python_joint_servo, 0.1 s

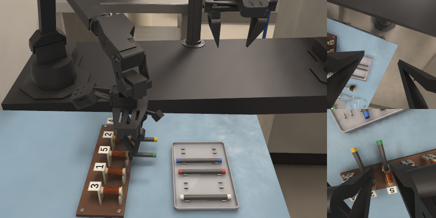R joints 34 26 82 -1 73 129, 448 -208 60, 0 -1 -100, 100 -8 0, 30. L joints 63 34 38 1 108 64, 287 21 213, -1 -1 -100, -2 100 -1, 66. Camera 972 -167 529, -81 3 -59, 4 100 0
right.servo_j([0.599, 0.447, 1.431, -0.010, 1.270, 2.255])
right.gripper.move(0.030)
left.servo_j([1.096, 0.596, 0.662, 0.015, 1.884, 1.116])
left.gripper.move(0.066)

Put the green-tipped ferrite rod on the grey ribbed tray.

right.servo_j([0.601, 0.467, 1.419, -0.010, 1.263, 2.258])
